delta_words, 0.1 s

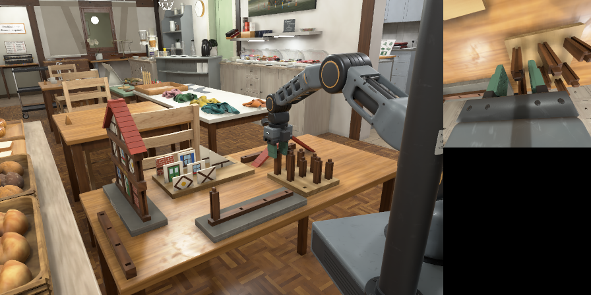R 193 414 1096, 0 100 1, 85 -1 53, 40. Base. Camera 521, -1 33 94, 100 4 0

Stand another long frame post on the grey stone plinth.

R down 11 tipaway 0 close 40
